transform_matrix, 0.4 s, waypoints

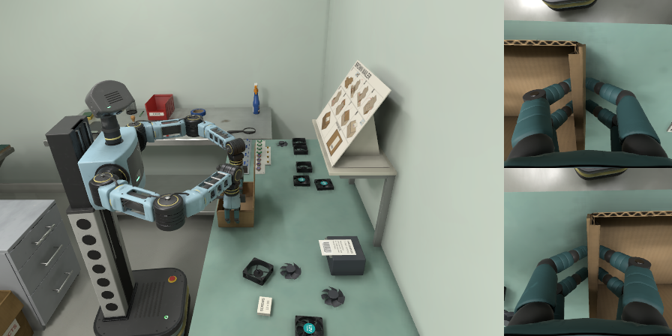R 499 -151 838, -1 -1 -100, 12 99 -1, 5, tips 19 -5 128, 19 16 128, -19 16 128, -19 -5 128. L 526 81 836, -1 1 -100, 11 99 1, 5, tips 19 2 127, 19 -19 128, -19 -19 128, -19 2 127. Base. Camera 509 -1251 1698, 6 87 -49, 100 -8 -3
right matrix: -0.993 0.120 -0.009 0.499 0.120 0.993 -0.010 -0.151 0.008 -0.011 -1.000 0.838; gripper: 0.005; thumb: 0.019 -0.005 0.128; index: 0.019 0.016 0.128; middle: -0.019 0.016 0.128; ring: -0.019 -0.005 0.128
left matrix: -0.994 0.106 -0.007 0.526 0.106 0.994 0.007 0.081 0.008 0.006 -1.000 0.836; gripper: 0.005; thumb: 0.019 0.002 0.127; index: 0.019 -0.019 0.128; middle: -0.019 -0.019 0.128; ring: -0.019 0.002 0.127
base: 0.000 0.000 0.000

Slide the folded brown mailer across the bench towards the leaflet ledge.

right matrix: -0.993 0.115 0.001 0.525 0.115 0.993 -0.005 -0.150 -0.001 -0.005 -1.000 0.839; gripper: 0.000; thumb: 0.019 0.002 0.124; index: 0.019 0.011 0.125; middle: -0.019 0.011 0.126; ring: -0.019 0.012 0.118
left matrix: -0.993 0.115 -0.001 0.552 0.115 0.993 0.002 0.073 0.001 0.002 -1.000 0.836; gripper: 0.000; thumb: 0.019 -0.007 0.122; index: 0.019 -0.011 0.126; middle: -0.019 -0.011 0.126; ring: -0.019 -0.011 0.120
